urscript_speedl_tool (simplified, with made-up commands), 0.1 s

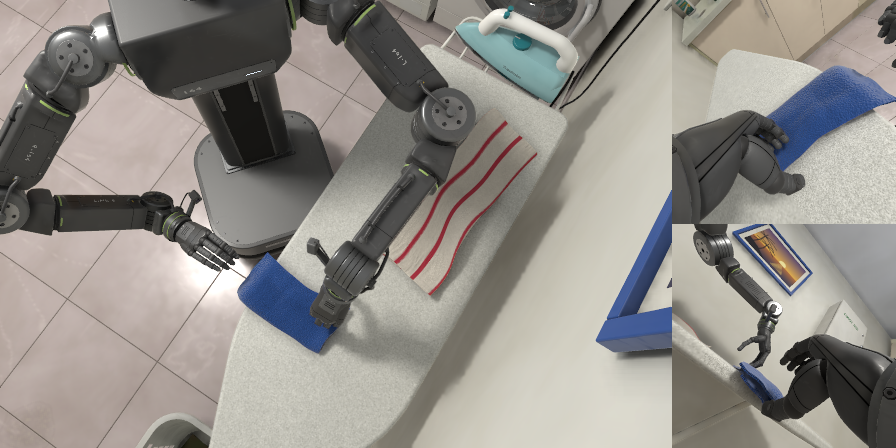R -223 1107 234, 76 38 -53, 31 -92 -22, 52, tips 13 7 104, 18 71 105, 3 72 105, -10 72 102, -23 74 92. L -22 1076 149, 10 95 30, 50 -31 81, 45, tips 13 -10 104, 18 -68 105, 3 -68 105, -11 -69 103, -23 -71 92. Camera 2003, -1 96 26, 100 1 0

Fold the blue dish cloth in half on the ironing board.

right: speedl(in_tool([0.000, 0.000, 0.000, 0.00, 0.00, 0.00]), a=5)
right: rq_move(89)
right: set_thumb([0.000, 0.000, 0.000])
right: set_index([0.000, 0.000, 0.000])
right: set_middle([0.000, 0.000, 0.000])
right: set_ring([0.000, 0.000, 0.000])
right: set_little([0.000, 0.000, 0.000])
left: speedl(in_tool([-0.005, -0.011, 0.038, 0.00, 0.00, 0.00]), a=5)
left: rq_move(112)
left: set_thumb([0.000, 0.000, 0.000])
left: set_index([0.000, 0.000, 0.000])
left: set_middle([0.000, 0.000, 0.000])
left: set_ring([0.000, 0.000, 0.000])
left: set_little([0.000, 0.000, 0.000])
